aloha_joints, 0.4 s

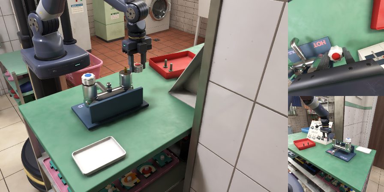R joints -20 45 68 1 66 23, 563 186 121, 0 1 -100, 6 100 1, 45. Torso joints 525. Base. Camera 1280 -358 552, -66 53 -54, 63 78 1
[-0.349, 0.791, 1.194, 0.012, 1.149, 0.405, 0.41, 0.525, 0.000, 0.000, 0.000]

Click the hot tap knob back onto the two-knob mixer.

[-0.231, 0.727, 1.076, 0.009, 1.335, 0.290, 0.32, 0.525, 0.000, 0.000, 0.000]
